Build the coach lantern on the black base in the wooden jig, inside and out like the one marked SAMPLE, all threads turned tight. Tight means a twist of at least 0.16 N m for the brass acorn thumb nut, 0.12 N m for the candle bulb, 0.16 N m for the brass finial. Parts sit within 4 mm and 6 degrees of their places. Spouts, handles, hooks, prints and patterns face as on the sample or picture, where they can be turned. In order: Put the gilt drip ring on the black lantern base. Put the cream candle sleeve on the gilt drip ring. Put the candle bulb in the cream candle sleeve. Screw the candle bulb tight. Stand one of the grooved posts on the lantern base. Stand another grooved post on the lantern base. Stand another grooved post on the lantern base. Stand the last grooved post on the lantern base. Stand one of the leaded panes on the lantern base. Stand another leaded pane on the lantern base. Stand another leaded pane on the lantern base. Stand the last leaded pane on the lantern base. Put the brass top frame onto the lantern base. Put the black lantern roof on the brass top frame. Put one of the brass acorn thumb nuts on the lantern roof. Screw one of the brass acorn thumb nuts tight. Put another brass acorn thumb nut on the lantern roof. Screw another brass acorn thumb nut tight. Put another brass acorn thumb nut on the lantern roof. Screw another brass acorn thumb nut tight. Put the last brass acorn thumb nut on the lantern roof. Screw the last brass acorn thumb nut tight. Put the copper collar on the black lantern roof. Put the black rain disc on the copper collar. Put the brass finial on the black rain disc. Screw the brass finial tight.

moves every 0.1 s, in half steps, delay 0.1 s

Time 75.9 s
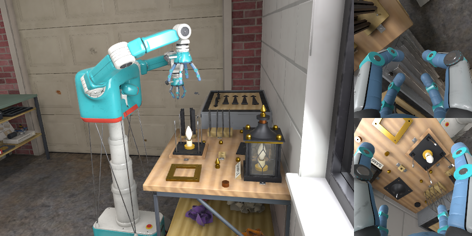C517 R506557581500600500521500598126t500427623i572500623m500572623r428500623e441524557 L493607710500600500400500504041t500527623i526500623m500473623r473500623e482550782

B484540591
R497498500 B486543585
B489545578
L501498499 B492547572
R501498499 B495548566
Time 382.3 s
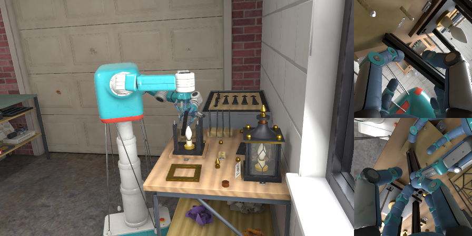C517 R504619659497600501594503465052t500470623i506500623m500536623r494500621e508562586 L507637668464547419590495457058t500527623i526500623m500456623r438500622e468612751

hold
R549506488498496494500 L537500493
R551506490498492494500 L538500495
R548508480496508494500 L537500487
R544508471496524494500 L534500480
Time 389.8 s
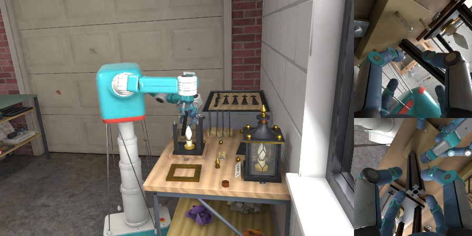C517 R506621659485599507591516462055t500470623i524500623m500539623r475500623e507565584 L509643675466547419592499461058t500527623i526500623m500456623r436500621e465614757

L501502508
hold
Rt500504500i496500500m500496500r503500500
Rt500505500i495500500m500495500r504500500 L503500508500496502500
Rt500505500r504500500
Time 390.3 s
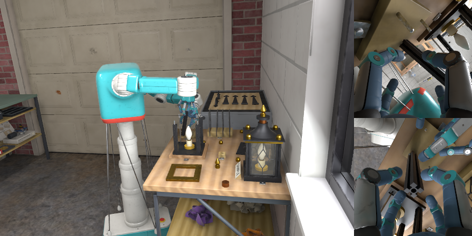C517 R507622658484598507591518462054t500471623i524500623m500539623r475500623e507566583 L509643676466548419592499461058t500527623i526500623m500456623r436500621e465614757

Rt500505500i495500500m500495500r504500500
Rt500505500i495500500m500495500r504500500
Rt500505500i495500500m500495500r504500500
Rt500505500i495500500m500495500r504500500
Rt500505500i495500500m500496500r505500500
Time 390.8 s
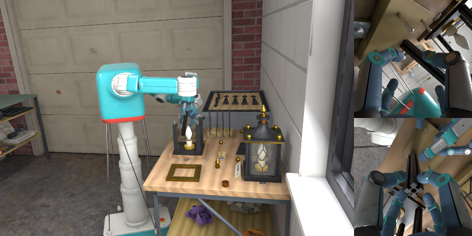C517 R507621658484598507591518462039t500479623i517500623m500531623r481500623e507566583 L509643676466548419592499460058t500527623i526500623m500456623r436500621e465614757

Rt500505500i500500499m500496500
Rt500505500i500500499m500496500r505500500
Rt500505500m500496500r503500500
Rt500501500m500496500r500500499
Rt500499500m500496501
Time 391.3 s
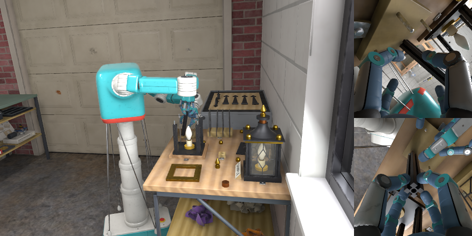C517 R507621658484598507591518462026t500486624i517500623m500526623r486500624e507566583 L509643676466548419592499461058t500527623i526500623m500456623r436500621e465614757

Rm500496500r499500499
Rm500495500
Rm500494500
Rm500495500
Rm500495500
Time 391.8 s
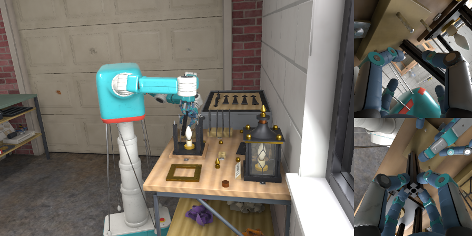C517 R507621658484598507591518462021t500485624i517500623m500520623r484500623e507566583 L509643676466548419592499461058t500527623i526500623m500456623r436500621e465614757

R500498502m500494500
Rm500494500
Rt500506497i493500497m500493496r506500497
R498498502t500514493i482500491m500482489r517500491
Rt500521487i473500482m500473480r526500483
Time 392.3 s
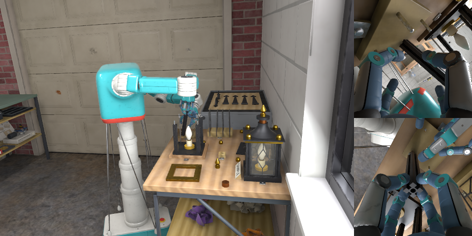C517 R507622658484598507591518462016t500485623i515500623m500514624r486500622e507566583 L509643675466548419592499461058t500527623i526500623m500456623r436500621e465614757

R496498502t500522486i472500480m500471478r528500481
R492498503i472500480
R488496505t500523484i470500477m500469475r530500477
R485496507500498502500t500525482i467500474m500466472r532500474
R481498507t500526481i466500472m500465470r534500472
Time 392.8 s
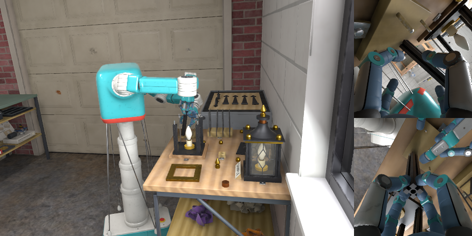C517 R506622659484598507591517462012t500488622i513500622m500513622r487500621e507566584 L509643675466548419592500461058t500527623i526500623m500456623r436500621e465614757

R479498508
R477498508
hold
hold
R483498509502488500500 L499498508
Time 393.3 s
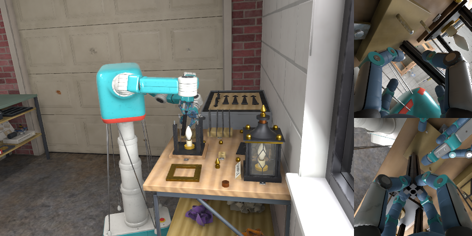C517 R506622659484599507591517462012t500488622i513500622m500513622r487500621e508566584 L509643675466548419592500461058t500527623i526500623m500456623r436500621e465614757

R485498511504478500500
R485498513504472498500
R487498513504470498500
R489496515504470498500i466500471
R491496515506470498500
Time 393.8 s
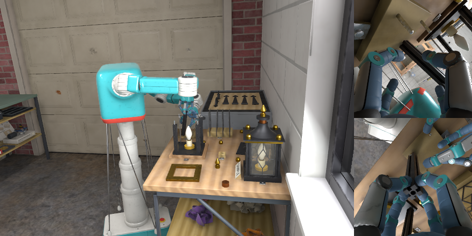C517 R506622659485599506597516480013t500489622i512500621m500515623r486500622e508566585 L509643675465548419592500461058t500527623i526500623m500456623r436500621e465614757

R493496516506468496500t500524482m500462468r535500470
R495496516506470496500
R495496516506478498500
Rt500522483i467501472m500460466r537501469
Ri468501473r537501469
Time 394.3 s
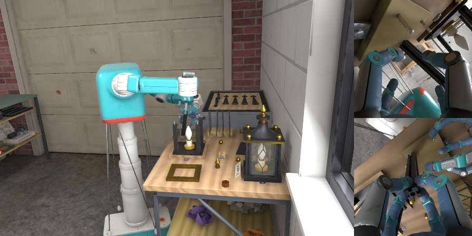C517 R506622660486599505599514498014t500490621i512500621m500518623r485500622e508566586 L509643675465548419592500460058t500527623i526500623m500456623r436500621e465614756

hold
R497496514i468501473m499459466r537501469 L499500508
R501496516504490500500t500521484i468502473m499459466r537502468 L497504508
R505496518504486500500i468502473m499459465r537502468 L495508510
R509496519506484500500i468502473m499459465r537502468 L495512510
R510496521t500523482i468500472m500460467r538500469 L495512510
R508496521506490498500
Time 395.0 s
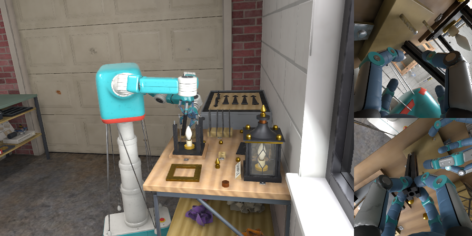C517 R506622660485599504599515501014t500489621i511500621m500517623r483500623e508566587 L508645676465548419592500460058t500527623i526500623m500456623r436500621e465615757

hold
hold
R507496515502508500500
R505496510500524500500
R504496506498532500500
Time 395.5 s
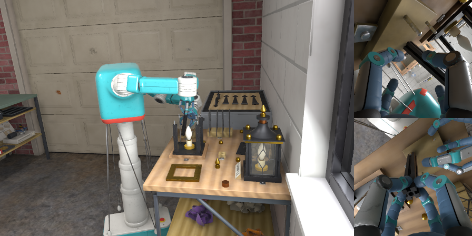C517 R506622660484599504599516499014t500489621i511500620m500516623r482500623e508566587 L508645676465548419592500460058t500527623i526500623m500456623r436500621e464615757

R502496504498532500500
R502496500498534502500r537500470
R500496496498536502500
R498496494496538502500
R497496492496538504500i466500471m500464469r534500472e497488486
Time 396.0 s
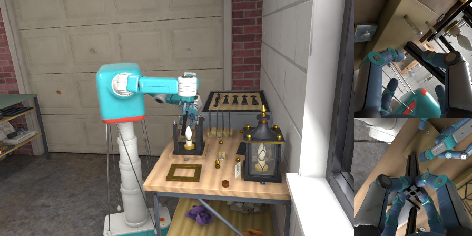C517 R506622659485599506594516468012t500489621i512500621m500515623r486500622e508566585 L508645676465548419592500460058t500527623i526500623m500456623r436500621e464615757

R495496490494536504500t500524483i469500475m501469476r530500477e497490486
R493496485492538503500t500525482i467500473m501467474r531500476e497494488
R493496481492540503500t500525481i465500470m501464470r532499474
R494498479494538504500m501462469
R496498480494526504500m500461467r533500471
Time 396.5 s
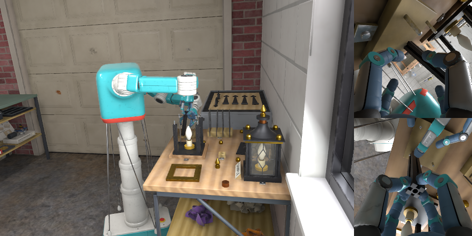C517 R506621658485599507578516440013t500490621i515500622m500516623r488500621e507564583 L508645676465548419592499460058t500527623i526500623m500456623r436500621e464615757

R495498482494514502500
hold
hold
L492500531
L482500551
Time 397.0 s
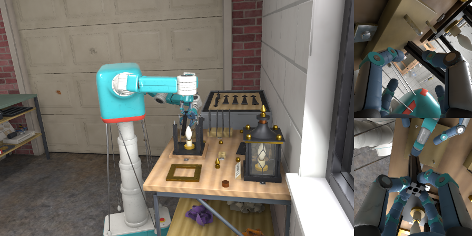C517 R506621658485599508572516433013t500489621i517500623m500516623r489500621e507564582 L508645676465548419592499460058t500527623i526500623m500456623r436500621e464615757

L486502551
hold
hold
hold
R497498488498492502500
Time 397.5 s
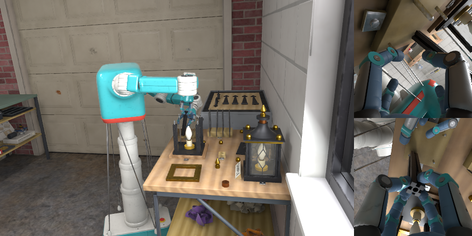C517 R506622658485599508572516433013t500489621i518500623m500516623r490500621e507564582 L504645679456545422587498450058t500527623i526500623m500456623r436500621e464615758

R501498490500478500500
R502498494500470500500
R502496498500468498500
R504496500502468498500
R508496503504468498500
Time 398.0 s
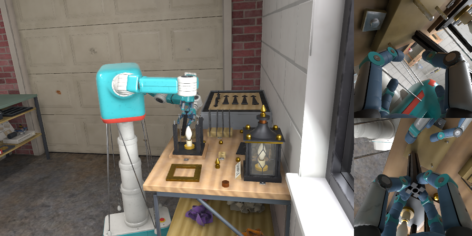C517 R506622658484598507585517450013t500489621i515500623m500515623r489500621e507565583 L504645679456545422587499450058t500527623i526500623m500456623r436500621e464615758

R510494505504466496500i465500471m500463468r533500471
R508494507504464496500i467500472m500466471r533500471
R509494511504464496500
R513494513506464496500
R513494515506462494500i469499474m499467472r536499469
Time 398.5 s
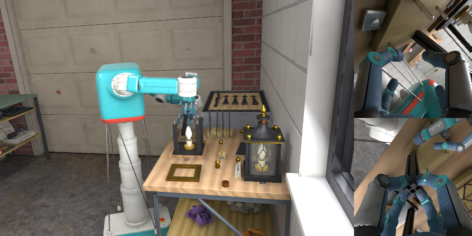C517 R507622659483598507596518478012t500487622i512500622m500513622r486500622e508566584 L504645679456545422587499450058t500527623i526500623m500456623r436500621e464615758

R513494515506466494500i471499476m499467473r537499468
R511494511504490496500i472499477m498467473r538499467
R510494505500514498500t499528479i472499478m498467473r539499467
R506494500496526500500t499528479i473499478m497468473r539499466
R504494498496530500500t499528479i473498478m497468474r539499467
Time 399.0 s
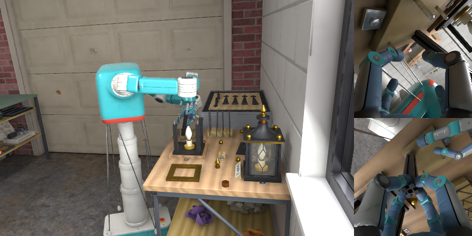C517 R508622659483598507598518489013t500486622i510500621m500512622r483500623e508567585 L504645679456545422587499451058t500527623i526500623m500456623r436500621e464615758

R502494494496532500500t499528479i472498478m496468474r539498465
R503494492494534500500t499528479i471498477m496468474r538498465
R501494490494534502500t499528479i470498477m496468474r537498466
R501494486492534501500t499527480i469498476m496468474r534498470
R499494482492536501500t499527480i469498476m496468474r534498470
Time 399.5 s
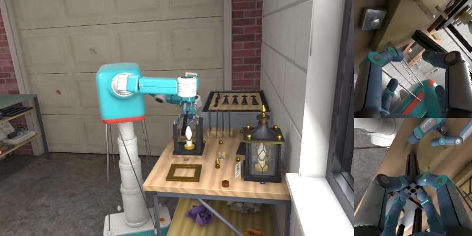C517 R507622658483598508589519459012t500487622i513500622m500512622r488500621e507566583 L503645679456545422587499450058t500527623i526500623m500456623r436500621e464615758

R498496480492538501500t499527479i468498475m496468474r533498470
R496496478490538503500t500527480i463500468m500466470r531500473
R496496478490534503500
R497496482494510502500e497488488
R499496488498484500500
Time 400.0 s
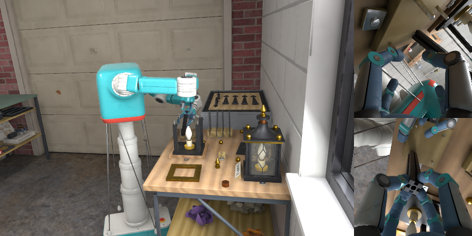C517 R507621657484598509573518434013t500485623i518500623m500512622r491500620e507565581 L503645679456545422587499450058t500527623i526500623m500456623r436500621e464615758

R503496492500472498500
R502496496500468498500
R504496500502466496500
R506496502502466496500
R506496504502464496500i463500470
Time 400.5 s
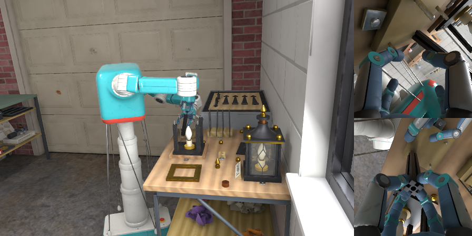C517 R507622657484598509587519454013t500486623i516500623m500512621r490500620e507565582 L503645679457545422587499451058t500527623i526500623m500456623r436500621e464615758

R507496509504462496500
R511496509504464496500t500526481i468500474r533500472
R513496513506462494500
R513496515506462494500t500528480i469500476m499466471r536500470
R511496517506466494500i471500477m499466471r537500469
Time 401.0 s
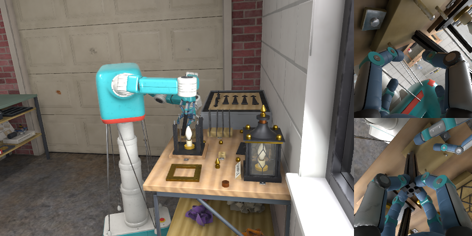C517 R508622659483598507597518484013t500486623i511500621m500512621r484500622e508566584 L504645679457545422587499451058t500527623i526500623m500456623r436500621e464615758

R509496513502488496500t499529479i472500478m498467471
R508496507498514498500t499529479i473500479m498466471r539500467
R504496500496528500500t499529479m497466471r540500467
R502496498496530500500t499528479m496467471
R502496496496532500500t499528480m496467471r539500466
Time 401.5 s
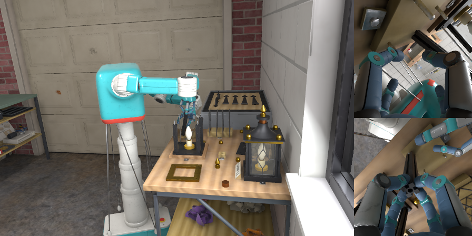C517 R508622659483598507597518482013t500486623i510500621m500512621r484500622e508566584 L504645679457545422587499451058t500527623i526500623m500456623r436500621e464615758

R501496492494532502500t499528480m496467471r539500465
R501496490494534502500t499528480m495467471r538500464
R501496486492536501500t499527481i469500477m496467471r535500468
R499496484492536501500t498526481i469500477m495466471r534500469
R497498482492536503500t499527480i467500475m496466470
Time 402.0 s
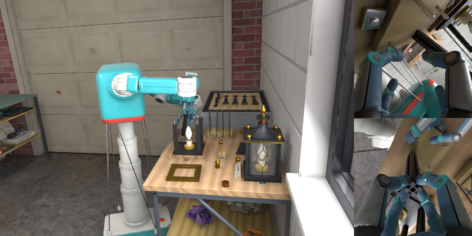C517 R507621658484598509587518454012t500487622i515500623m500512621r489500621e507566582 L503645679456545422587499451058t500527623i526500623m500456623r436500621e464615758

R496498480490538503500t499528479m496466470
R494498477490536503500i461500467m500466471r531500473
R494498479492524503500
R495498482494512502500
R495498482
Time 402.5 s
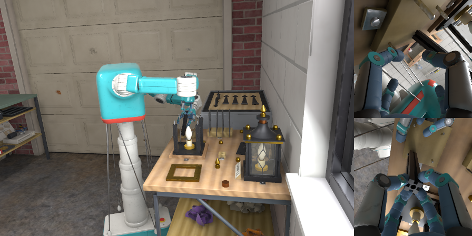C517 R507621657484598510571518432013t500485623i519500624m500512621r491500620e506565580 L503645679456546422587499451058t500527623i526500623m500456623r436500621e464615758

hold
R495498482494504502500
R497498486496492502500
R499498490498478500500
R500498494500472498500
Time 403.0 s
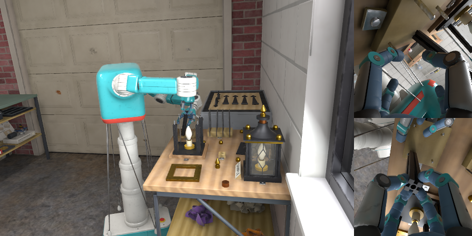C517 R507621657484598510573519435013t500485623i519500624m500512621r491500620e506565580 L503645679456546422587499451058t500527623i526500623m500456623r436500621e464615758

R502498496500468498500
R504498500502466498500
R506498502502466496500
R508498505504464496500i463500469
R510498507504462496500e502498506
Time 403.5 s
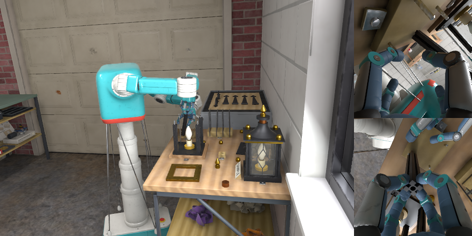C517 R508621658483598509589519459013t500485623i515500623m500512621r489500621e507566582 L503645679457546422587499451058t500527623i526500623m500456623r436500621e464615758

R513498509504464496500t500526480i468500473r534500471e503494510
R515498511504464496500
R515496515506462494500t500528480i469500476m499466471r536500470
R515496515506466494500i471500477m498467471r537500469
R511496511502490496500t499529479i473500478m498467471r538500467
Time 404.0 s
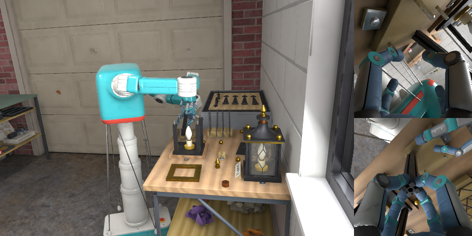C517 R508621659482598508598519489013t500485623i510500621m500511621r484500622e508566585 L503645679457545422587499451058t500527623i526500623m500456623r436500621e464615758

R510496505498514498500t499529479i474500479m497467471
R508496501496526500500t499529479i474500480m497467471r540500466
R506496496496530500500t499529479m496467471
R504496494496532500500t499529479m496467471r539500465
R503496490494534500500t499529480i472500479m495467471r539500464
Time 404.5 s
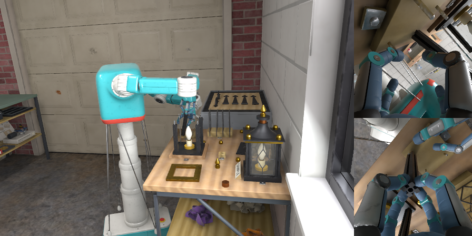C517 R508621658482598508595520476012t500485623i511500621m500511621r485500622e507566584 L503645679457545422587499451058t500527623i526500623m500456623r436500621e464615758

R503498488492536501500t498528480i471500478m495467471r538500464
R503498486492536501500t498527480m495467471r536500465
R501498482492536501500t498527480m495466471r534500469
R499498480490536503500t498527480i468500476m495466471
R498498478490538503500i462500468r531500473
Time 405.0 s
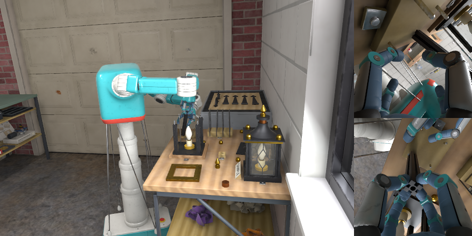C517 R508621657483598510583520448012t500486623i516500623m500512621r489500620e507565581 L503645679456545422587499451058t500527623i526500623m500456623r436500621e464615758

R496498478490534503500
R497498482494510502500
R501498488498484500500
R503498492500472498500
R504498496500468496500
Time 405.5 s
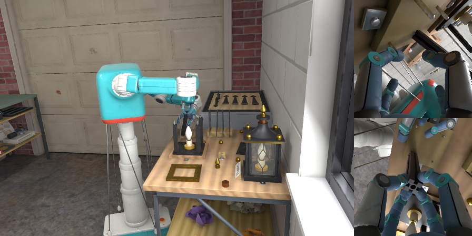C517 R507621657483598510576520438013t500485623i518500624m500511621r491500620e506565580 L503645679457546422587499451058t500527623i526500623m500456623r436500621e464615758

R506498498500466496500
R508498503502466496500
R508498505504464496500t500529479i463500469
R510498507504462494500i465500470m500468472
R509498509504462494500i467500472m500470473r534500471
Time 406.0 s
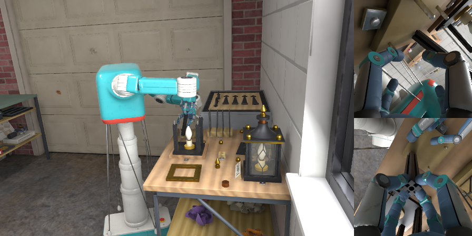C517 R508621658482598509591520464011t500485623i514500622m500509620r487500621e507566582 L503645679457545422587499451058t500527623i526500623m500456623r436500621e464615758

R511498513504462494500
R515498517506462494500i469500475m499467472
R515498515506466494500i471500477m499467471r537500469
R511498511502490496500t499529479i473500479m498467472
R508498505498514498500t499529479i474500480m498467472r540500468
